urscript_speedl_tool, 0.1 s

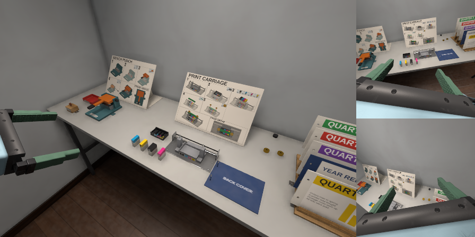R 441 66 353, 0 44 90, 100 0 0, 110. L -255 239 261, 52 48 71, 67 29 -69, 110. Base. Head -11 37. Camera 622, 0 60 80, 100 0 0

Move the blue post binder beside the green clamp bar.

speedl(in_tool([0.000, 0.000, 0.000, 0.00, 0.00, 0.00]), a=5) # right
rq_move(0) # right
speedl(in_tool([0.000, 0.000, 0.000, 0.00, 0.00, 0.00]), a=5) # left
rq_move(0) # left
set_base([0.107, 0.016, 0.36])
set_head([0.00, 0.00])
